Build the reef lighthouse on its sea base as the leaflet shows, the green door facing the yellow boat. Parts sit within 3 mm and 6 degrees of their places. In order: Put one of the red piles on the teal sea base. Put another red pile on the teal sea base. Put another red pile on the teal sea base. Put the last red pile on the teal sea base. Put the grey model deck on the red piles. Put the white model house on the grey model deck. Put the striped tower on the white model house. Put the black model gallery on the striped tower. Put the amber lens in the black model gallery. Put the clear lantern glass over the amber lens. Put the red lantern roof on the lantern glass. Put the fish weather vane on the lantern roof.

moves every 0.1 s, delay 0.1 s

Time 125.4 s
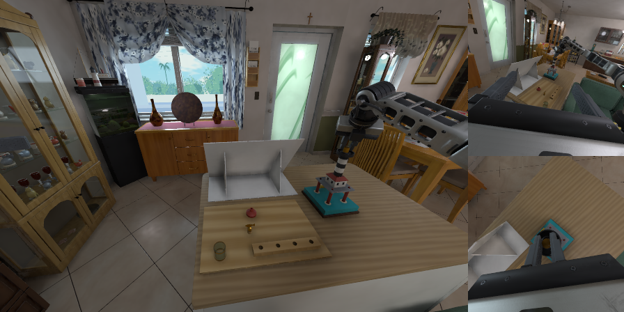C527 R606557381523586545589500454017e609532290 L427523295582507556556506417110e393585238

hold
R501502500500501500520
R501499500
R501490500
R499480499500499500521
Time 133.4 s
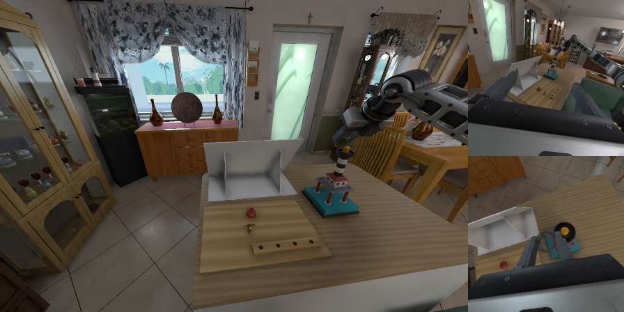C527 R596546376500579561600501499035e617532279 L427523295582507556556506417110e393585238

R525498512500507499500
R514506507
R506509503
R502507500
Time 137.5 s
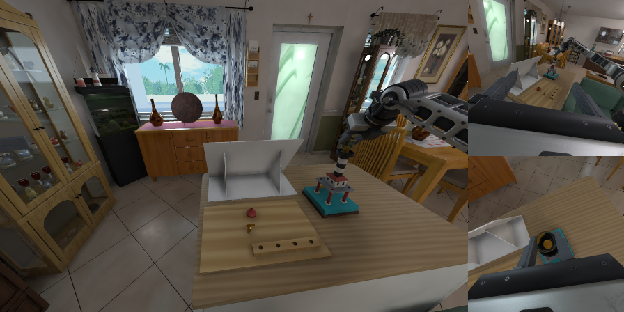C527 R605552381506579562600500491035e616533282 L427523295582507556556506417110e393585238

R500492485
R500496476
R498498472
R498500476499499500500
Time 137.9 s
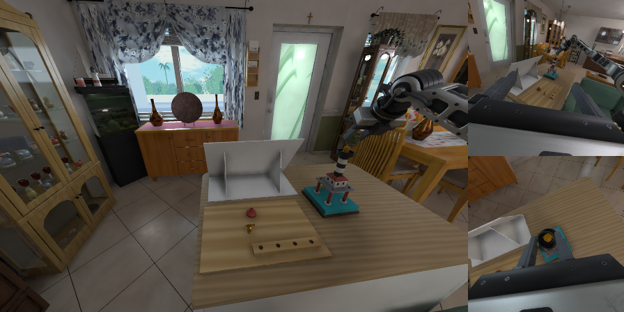C527 R604546375506578562600500491035e618533278 L427523295582507556556506417110e393585238

R499501484
R499501493
hold
R500500500
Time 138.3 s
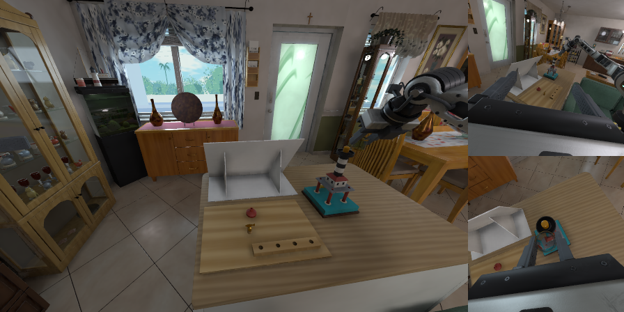C527 R604546368505579561600500492035e621533272 L427523295582507556556506417110e393585238

hold
hold
R501500510
R502501520
R501502527
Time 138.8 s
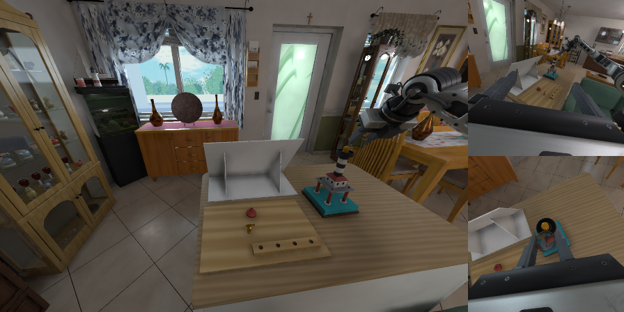C527 R604546371505579561600500492035e621533273 L427523295582507556556506417110e393585238

R502503527
R501504520
R501505510501501500500
R501504504
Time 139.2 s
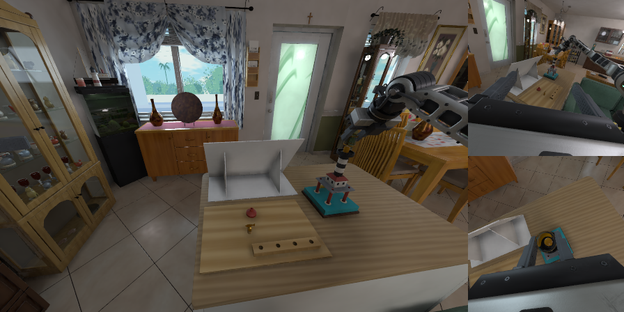C527 R605548380505579561600500492035e616533281 L427523295582507556556505417110e393585238

hold
hold
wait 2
R499501500
R499503500
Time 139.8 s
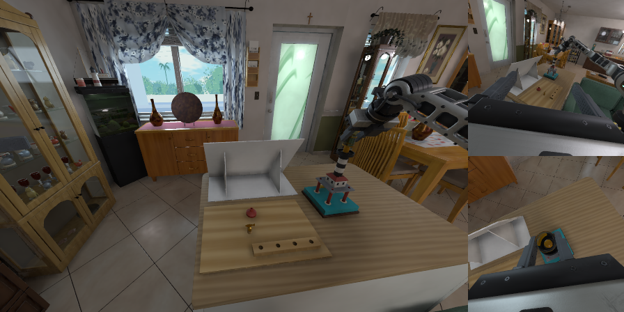C527 R605549381505579562600500491035e615533282 L427523295582507556556506417110e393585238

R499504500
R500505500
R500506500
R500506500
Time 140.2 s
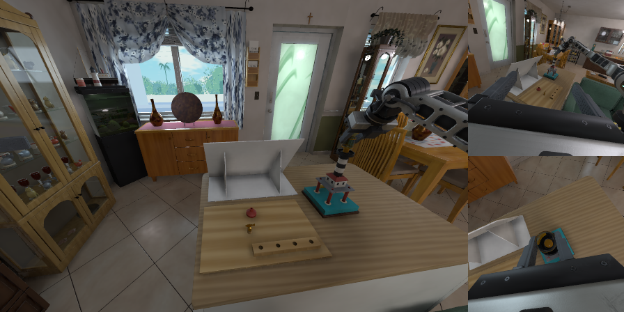C527 R605551381505579561600500491035e616534281 L427523295582507556556506417110e393585238

R500505500
R500505500
R500506500
R500506500
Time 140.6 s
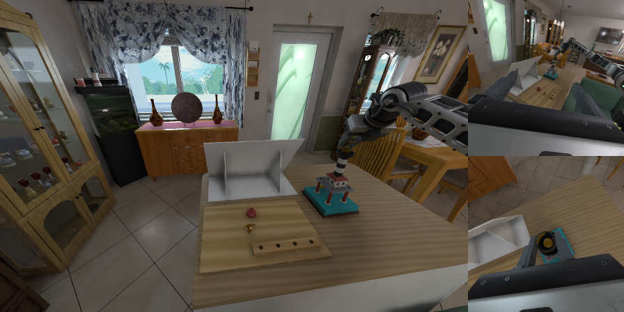C527 R605553381505579562600500491035e616534281 L427523295582507556556506417110e393585238

R500506500
R500505500
R500505500
R500506499
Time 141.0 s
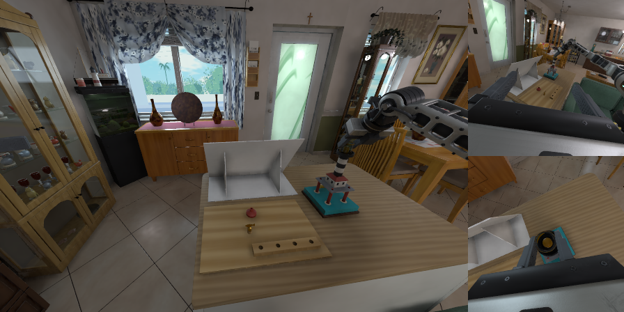C527 R604555381505579562600500491035e617535280 L427523295582507556556506417110e393585238

R500506500
R500504500
hold
hold
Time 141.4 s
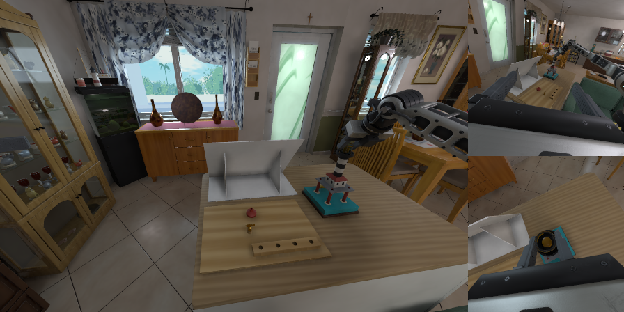C527 R605557381506578562600500491035e617536280 L427523295582507556556506417110e393585238

hold
R500502501499500500520
R500499501
R499489501
R499478500500500501508
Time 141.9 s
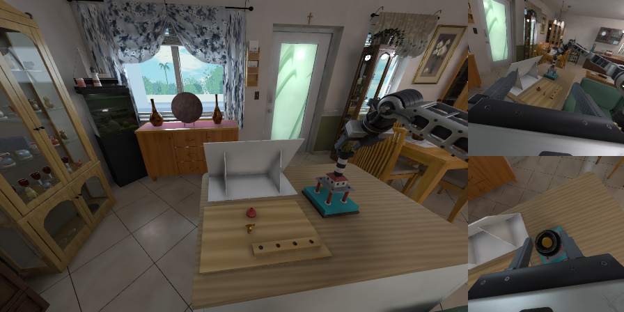C527 R605556381506579561600500491055e617536280 L427523295582507556556505417110e393585238

R499470499
R497466499500499500500
R490468498500497500500e494488506
R481477497501496500500e496490504
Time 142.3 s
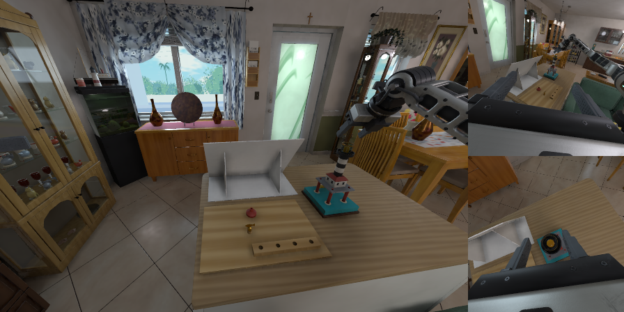C527 R603543381504579562600501492063e615532283 L427523295582507556556506417110e393585238

R471494495501494500500
R464511493501493500500
R461524492502492500500
R459530492502491501500
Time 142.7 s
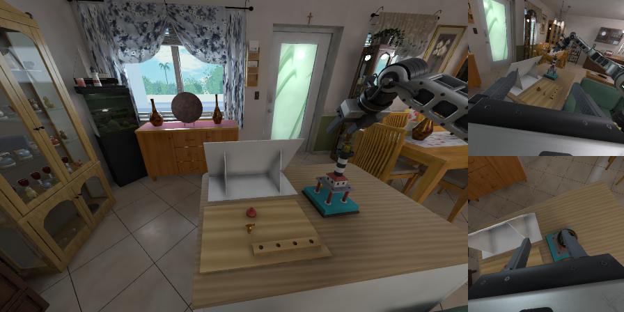C527 R592541379500578563600501500063e614531283 L427523295582507556556506417110e393585238

R459532492501491501500
R459532492501491501500
R459532492502491500500
R459532491502491500500
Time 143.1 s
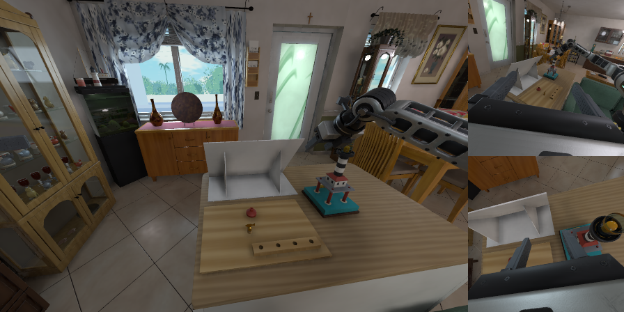C527 R572556375490576564599501515063e616536282 L427523295582507556556506417110e393585238

R459532491501491501500
R459532492501491501500e495508506
R459532492502491501500e494507507
R459532491502491501500
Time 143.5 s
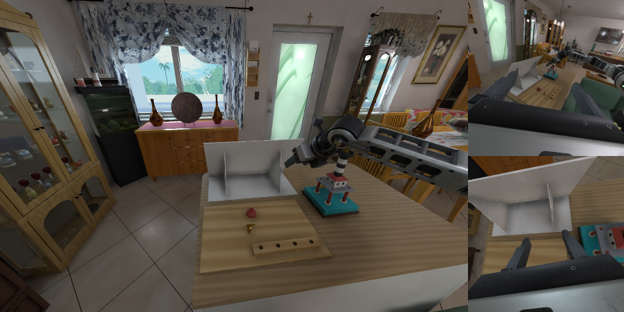C527 R554571371481574564596501528063e614540283 L427523295582507556556505417110e393586238

R459533491502491501500
R459532491501491500500
R459532491501491500500
R459532492502491501500
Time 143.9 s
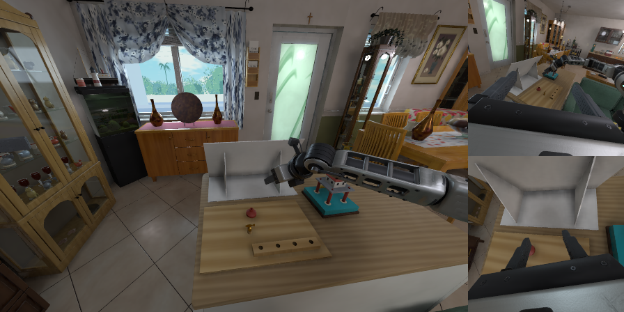C527 R539583368473573563592501539063e610545288 L427523295582507556556506417110e393586238

R461532492502491501500
R464531492502492500500
R473529494501494500500e485513509
R482526496501496500500e490510505
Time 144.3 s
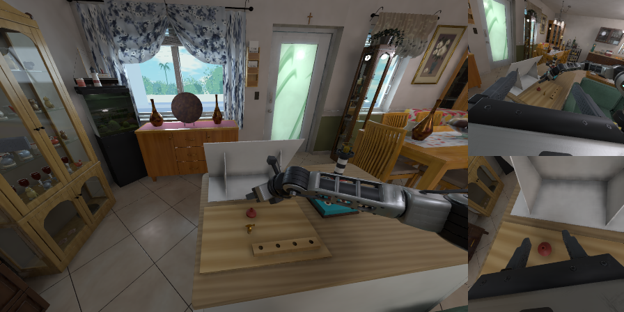C527 R521597364464571561586500551063e602553293 L427523295582507556556506417110e393586238

R491519498
R497514499
R500507500
hold
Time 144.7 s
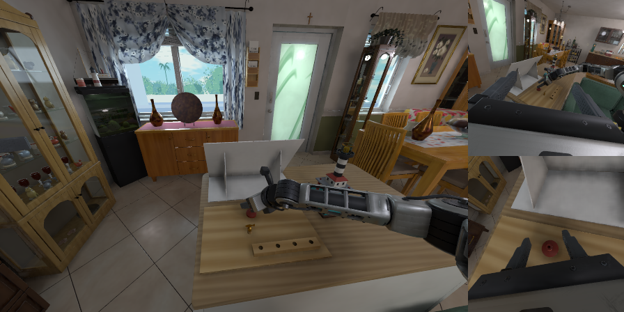C527 R516607363462571560584500554063e599557295 L427523295582507556556506417110e393586238

hold
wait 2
R502507498
R503515496499500500500
R503520497
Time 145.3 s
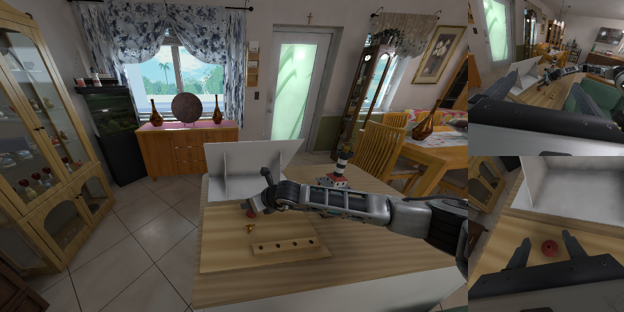C527 R517608363462571560584500554063e599558294 L427523295582507556556506417110e393586238

R501520499
R500517499
R499511500
R500505500
